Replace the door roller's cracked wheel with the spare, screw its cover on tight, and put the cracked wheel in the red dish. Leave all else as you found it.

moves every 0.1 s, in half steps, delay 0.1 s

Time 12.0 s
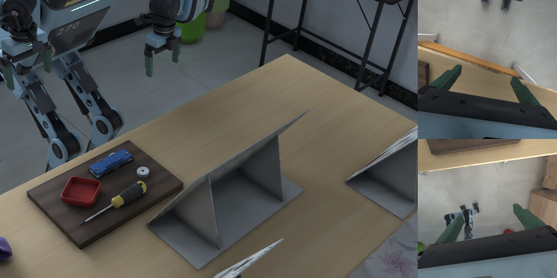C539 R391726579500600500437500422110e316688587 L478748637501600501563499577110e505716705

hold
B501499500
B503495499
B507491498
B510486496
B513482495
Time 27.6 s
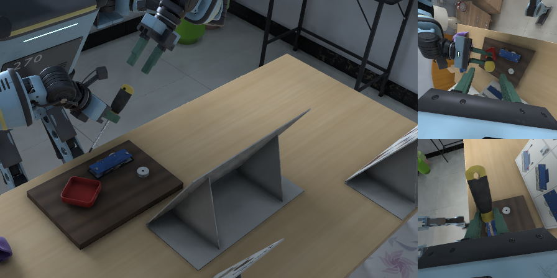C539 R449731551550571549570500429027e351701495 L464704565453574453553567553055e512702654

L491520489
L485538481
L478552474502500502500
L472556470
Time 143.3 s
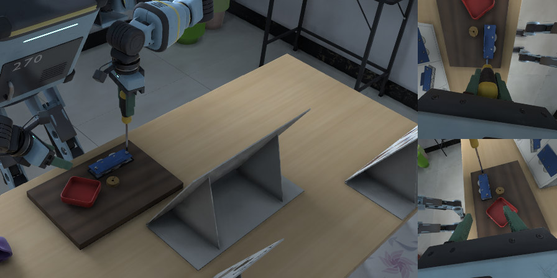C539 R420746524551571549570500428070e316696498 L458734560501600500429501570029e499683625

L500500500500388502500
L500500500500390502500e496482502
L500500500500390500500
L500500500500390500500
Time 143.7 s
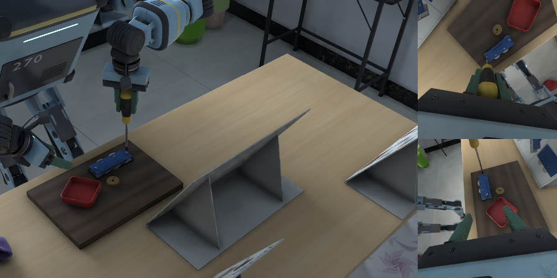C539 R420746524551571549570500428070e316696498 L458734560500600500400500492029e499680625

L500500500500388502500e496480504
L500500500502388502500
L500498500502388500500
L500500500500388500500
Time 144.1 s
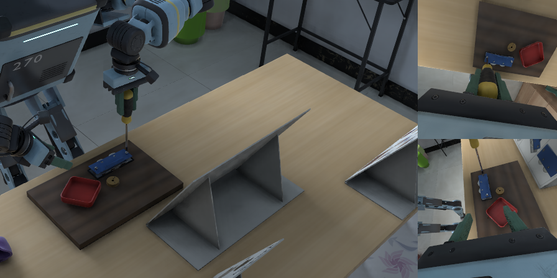C539 R420746524551571549569500428070e316696498 L458734560500600500432500426029e498677626

L500498500500396500500
L500500500500436500500e494482502
L500498500500480500500
hold
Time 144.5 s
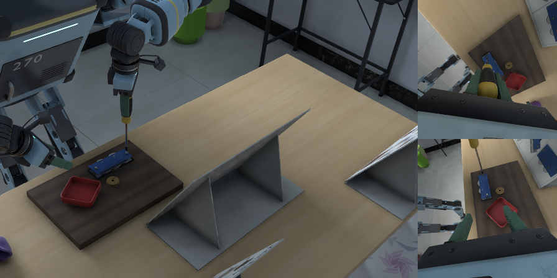C539 R420746524551571549569500428070e316696498 L458734560500600500496500400029e497673626

hold
L500500500500500500500
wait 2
L500510498
L500520498500508500500
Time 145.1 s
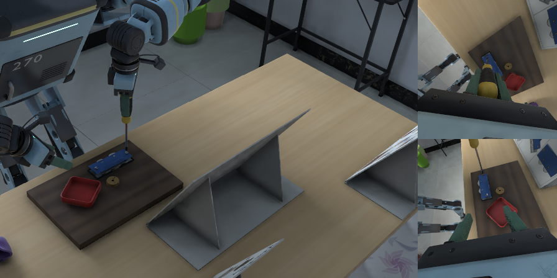C539 R420746524551571549569500428070e316696498 L458734560500600500497500400029e497673626

L502514500500548500500
L500506500500590500500
L500504500500610500500
L500504500500614500500
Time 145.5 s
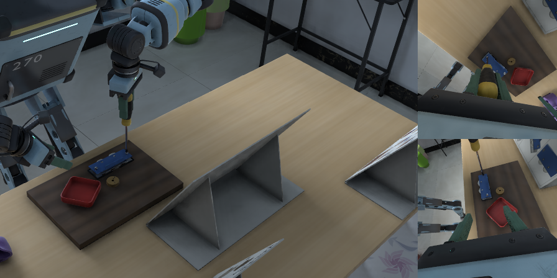C539 R420746524551571549569500428070e316696498 L458736560500600501453500412029e498677625

L502504500498614500500e506518500
L502504500498614500500
L500504500498614498500
L500504500498616498500
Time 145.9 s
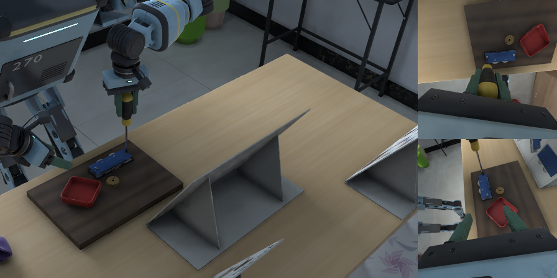C539 R420746524551571549569500428070e316696498 L458736560500600500402500479029e499681625

L502504498500614498500e502512498
L502504498500614500500
L502504500498614500500
L502504500498616500500
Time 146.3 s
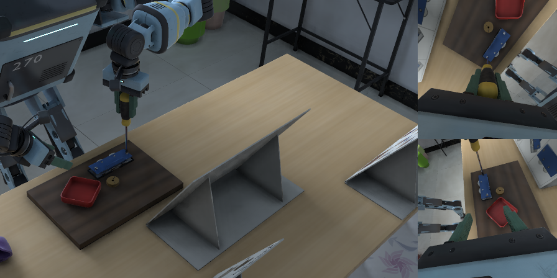C539 R420746524551571549569500428070e316696498 L458736560500600501415500552029e499683624

L500504500498616498500e502514498
L500504500498614498500
L502504498498614498500
L502504498498614500500e502510500
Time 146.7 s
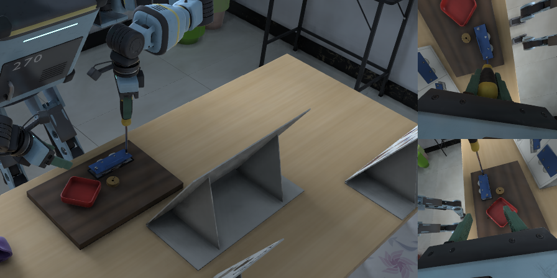C539 R420746524551571549569500428070e316696498 L458736561500600500496500600029e500688624

L502504498498614500500
L500504498498614500500
L500504498498614500500
L500504498498616500500
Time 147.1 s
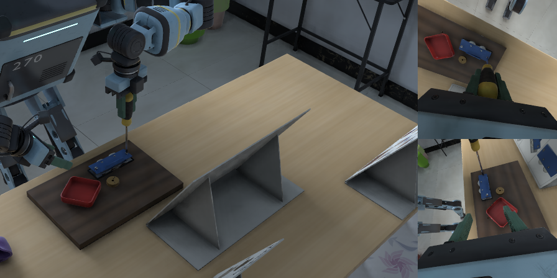C539 R420746524551571549569500428070e316696498 L458736560500600500565500576029e500689624

L500504500498616500500e500510498
L500502500498604500500
L500494500498558500500
L500486498500500500500
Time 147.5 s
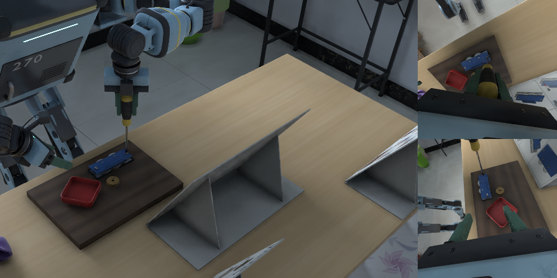C539 R420746524551571549570500428070e316696498 L458736560500600500600500501029e500692624

L500486498500444500500
L498494500500406500500e502484506
L500500502500392500500
L500498500500388502500
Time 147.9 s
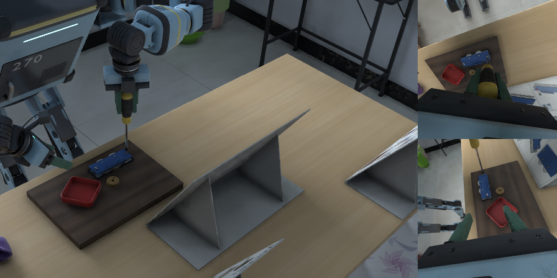C539 R420746524551571549570500428070e316696498 L458734560500600500594500534029e500690624

L500500500500388502500
L500500500500390502500e498486500
L500500500500390500500
L500498500500388500500
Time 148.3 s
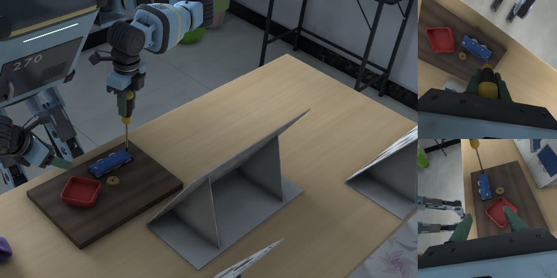C539 R420746524551571549569500428070e316696498 L458734560500600500536500593029e500687624

L498500500500388502500e498480504
L500498500500390502500
L500500500500390500500
L500500500500388500500
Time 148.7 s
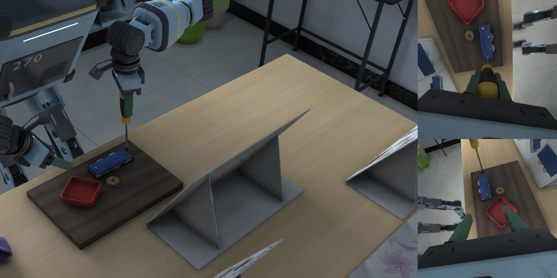C539 R420746524551571549569500428070e316696498 L458734560500600499445501583029e499683625

L500500500500388502500
L500498500500388502500e496478504
L500498500502388500500
L500500498500388500500
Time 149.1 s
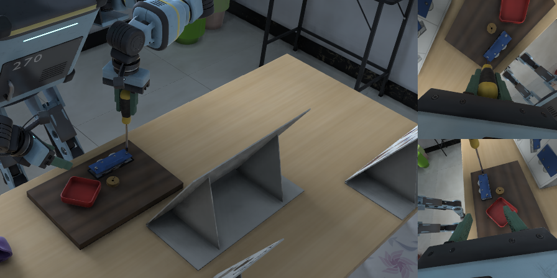C539 R420746524551571549570500428070e316696498 L458734560500600500403500523029e499680625

L500500500500388500500
L500498500500388502500e496478506
L500500500500388502500
L500500500502390500500
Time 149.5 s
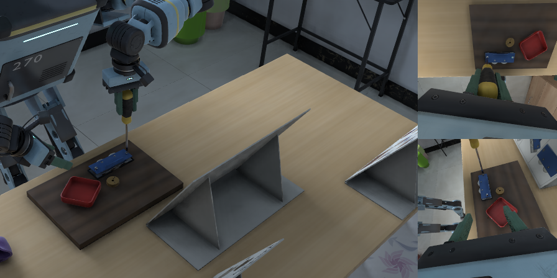C539 R420746524551571549570500428070e316696498 L458734560500600500426500433029e498675626

L500500500502388500500
L500498500500398500500e492476503
L500500500500436500500
L500500500500478500500
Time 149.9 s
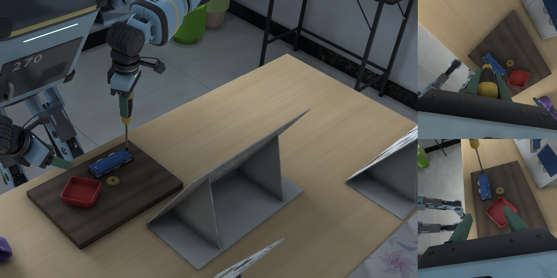C539 R420746524551571549570500428070e316696498 L458734560500600500495500400029e496671626

hold
hold
hold
L500508502
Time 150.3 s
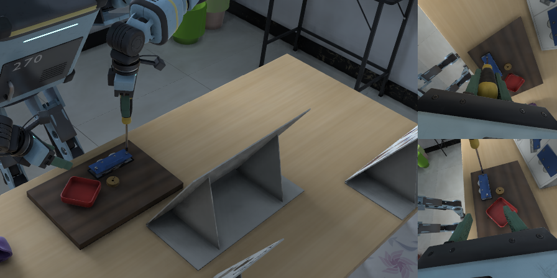C539 R420746524551571549569500428070e316696498 L458734560500600500499500400029e496671626

L500518502500508500500
L500514500500548500500
L500504500500590500500
L500504500500610500500
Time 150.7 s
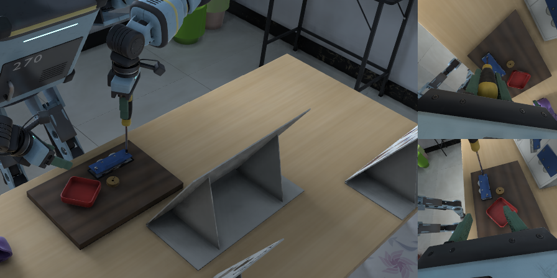C539 R420746524551571549569500428070e316696498 L458736560500600500464500407029e497674626

L500504500500614500500e506518498
L500504500500614500500
L500504500500614500500
L500504500500616500500
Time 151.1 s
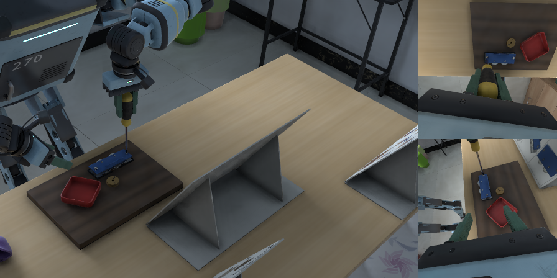C539 R420746524551571549569500428070e316696498 L458736560500600500406500467029e498678625

L502504500498616500500
L502504500498616500500e504514500
L500504500498614498500
L500504500498614498500
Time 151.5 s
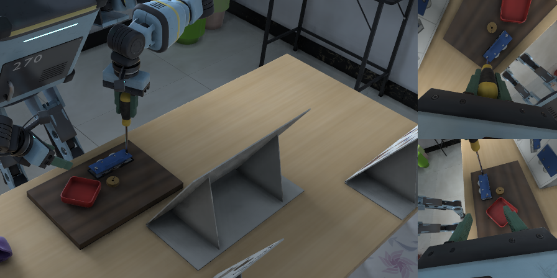C539 R420746524551571549570500428070e316696498 L458736560500600500414500551029e499682625

L500504498500614498500
L502504498500614500500
L502504500498616500500e504510502
L500504500498616500500
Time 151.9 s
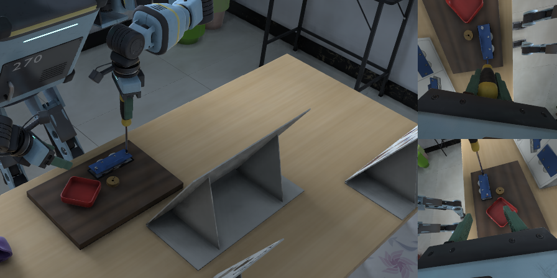C539 R420746524551571549569500428070e316696498 L458736560500600500484500599029e500685625

L500504498498614498500
L500504498498612498500
L500504498498614500500
L502504498498614500500
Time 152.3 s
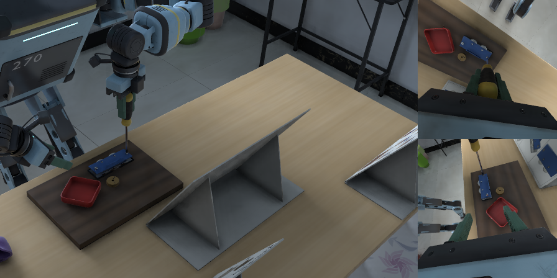C539 R420746524551571549569500428070e316696498 L458736561500600500557500582029e500688624

L500504498498614500500e502510500
L500504498498614500500
L500502498498606500500
L500494500
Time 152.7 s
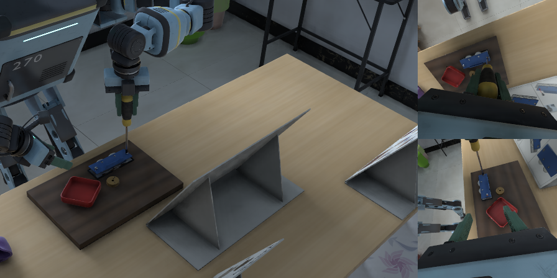C539 R420746524551571549569500428070e316696498 L458736560500600500599500510029e500690624

L500486500498498500500
L498486500500444500500
L498494500502406500500e498484500
L500498498500392500500
